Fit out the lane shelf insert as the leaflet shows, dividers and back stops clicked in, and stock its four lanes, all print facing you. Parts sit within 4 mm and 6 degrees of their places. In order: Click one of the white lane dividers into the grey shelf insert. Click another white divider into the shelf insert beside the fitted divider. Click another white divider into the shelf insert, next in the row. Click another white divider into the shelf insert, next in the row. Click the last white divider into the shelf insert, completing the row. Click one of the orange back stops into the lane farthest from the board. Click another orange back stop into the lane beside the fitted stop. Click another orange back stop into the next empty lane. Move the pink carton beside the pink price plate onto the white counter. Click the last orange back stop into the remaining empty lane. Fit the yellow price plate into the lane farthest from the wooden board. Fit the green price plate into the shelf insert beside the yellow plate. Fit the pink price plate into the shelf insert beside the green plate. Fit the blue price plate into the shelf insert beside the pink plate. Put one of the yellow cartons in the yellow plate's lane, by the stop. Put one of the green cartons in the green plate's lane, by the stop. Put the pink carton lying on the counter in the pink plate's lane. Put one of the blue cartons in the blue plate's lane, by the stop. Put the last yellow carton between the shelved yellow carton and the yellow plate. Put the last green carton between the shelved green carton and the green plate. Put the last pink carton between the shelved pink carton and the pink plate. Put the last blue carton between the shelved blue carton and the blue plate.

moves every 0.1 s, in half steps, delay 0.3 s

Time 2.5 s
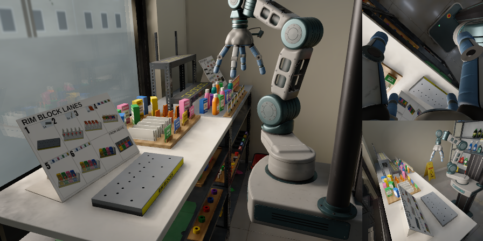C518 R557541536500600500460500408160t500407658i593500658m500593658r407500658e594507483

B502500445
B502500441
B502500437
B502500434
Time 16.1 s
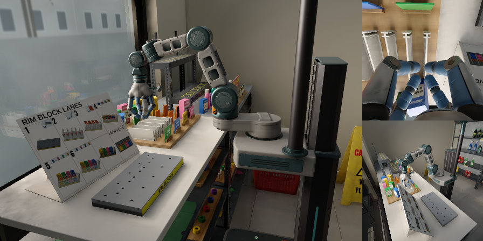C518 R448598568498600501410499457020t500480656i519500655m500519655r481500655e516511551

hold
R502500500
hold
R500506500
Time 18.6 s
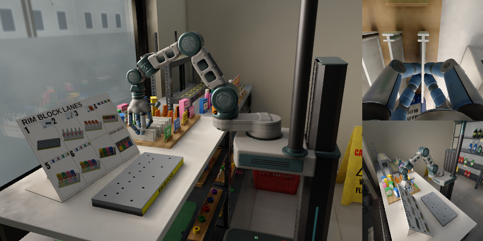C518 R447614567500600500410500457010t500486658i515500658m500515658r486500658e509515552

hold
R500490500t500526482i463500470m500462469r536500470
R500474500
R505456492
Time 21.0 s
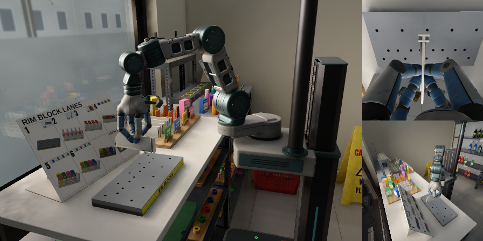C518 R456590479496600499410496458003t500489656i512500656m500511656r489500656e523510512

R480528392500500498500t500525483r536500471
R481538402500500496500
R484548418500500496500
R487550447
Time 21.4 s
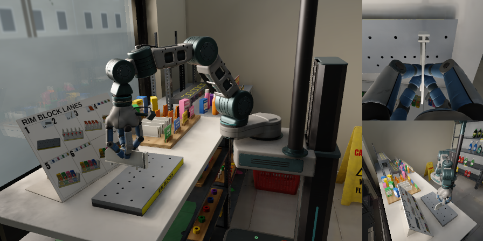C518 R452593455497600499409497458003t500489656i512500656m500511656r489500656e515519497

R492544475500500500500
R497530494
R498514500
hold
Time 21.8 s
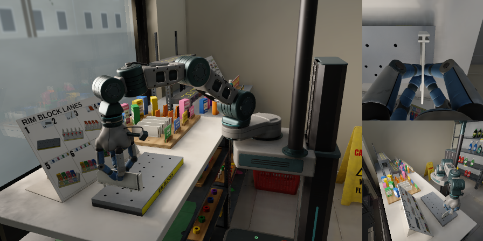C518 R449603439500600500409500458003t500489656i512500656m500511656r489500656e507533483

hold
hold
hold
hold
hold
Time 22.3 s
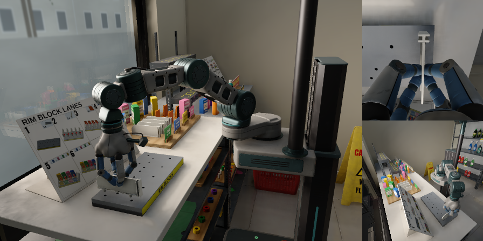C518 R449606439500600500409500458003t500489656i512500656m500511656r489500656e506535482

hold
R500500502
R502502502498498500500
R504506502498496502500
R504508502
R502508500
R500510500
R500512500
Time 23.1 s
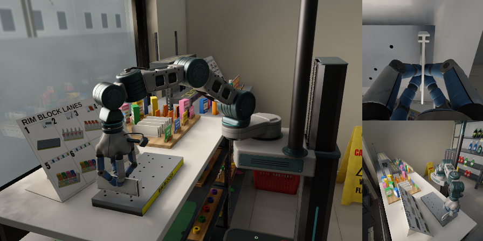C518 R449607439500600499410499457003t500489656i512500656m500511656r489500656e506534483

R500510500
R500510500
R500510500
R500512502
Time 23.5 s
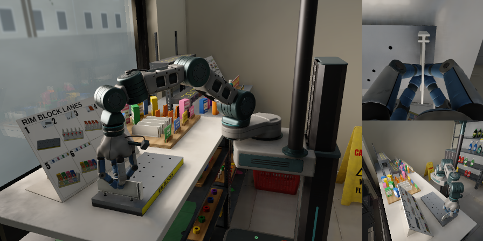C518 R449609439499600499410499456003t500489656i512500656m500511656r489500656e507534483

R500510502
R500510500
R500512500
R500512500t500524484i463500469
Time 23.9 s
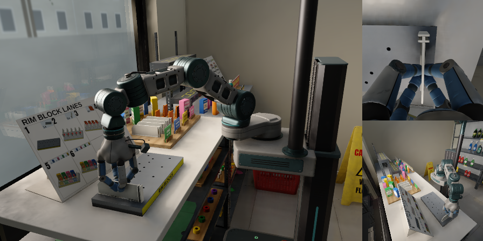C518 R449612439499600499410499456003t500489656i512500656m500511656r489500656e506534483

R500512502
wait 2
R500504502
R500498502
R500496502
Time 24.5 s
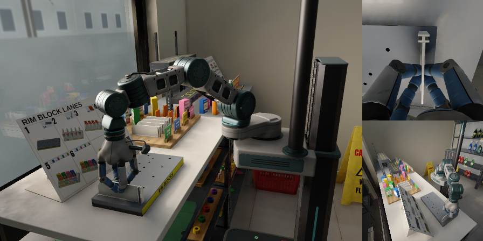C518 R449612439499600499410498456003t500489656i512500656m500511656r489500656e506534483

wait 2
Rt500513493i479500487m500479487r520500488
Rt500501500i501500500m500501500r499500500
Rt500498500i502500500m500502500r498500500
Rt500496500i504500500m500504500r496500500
Rt500491500i508500500m500508500r492500500
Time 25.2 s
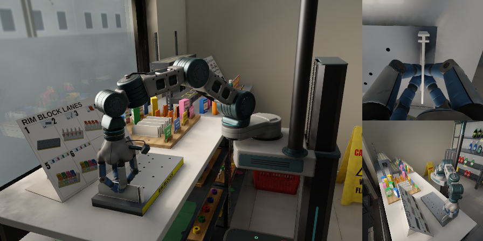C518 R449612439499600499410499456003t500489656i512500656m500511656r489500656e506534483

Rt500490500i509500500m500509500r490500500
Rt500493501i508500501m500508500r494500501
Rt500498501i502500501m500503500
hold
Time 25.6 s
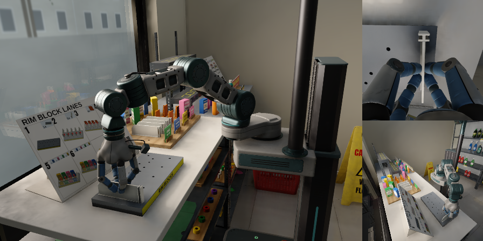C518 R449612439499600499410499456011t500485657i516500657m500516657r485500656e506534483

hold
R500490500
R500474500
R500456504
R501442510
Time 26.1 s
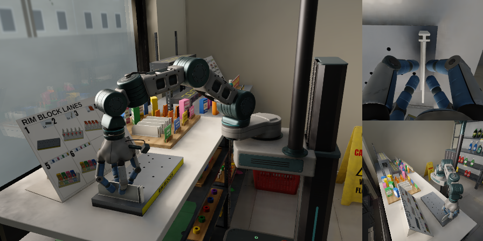C518 R449612439499600499410499456027t500477658i523500658m500523657r477500657e506534483

R501438530
R502442560
R502452589e521446554
R502462605
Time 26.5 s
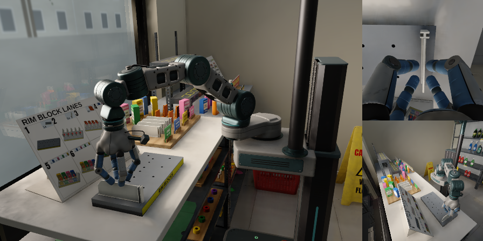C518 R449605440499600499410499456027t500478658i523500658m500523657r478500657e507532484

R504472609
R503480615
R501484615
R501486615
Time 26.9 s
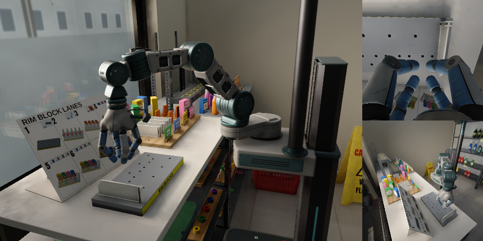C518 R450593457499600499410498456027t500478658i523500658m500523657r478500657e512521495

R501486615
R501488615
R501490615502502498500
R501492615
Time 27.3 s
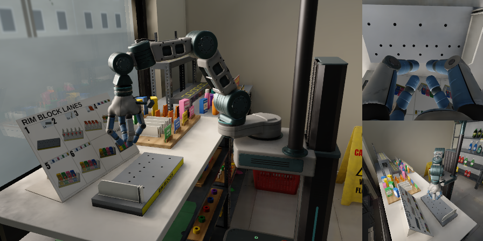C518 R450589481499600499410498456027t500478658i523500658m500523657r478500657e516513510

R501496615
R501498615
R501500615
R501504615
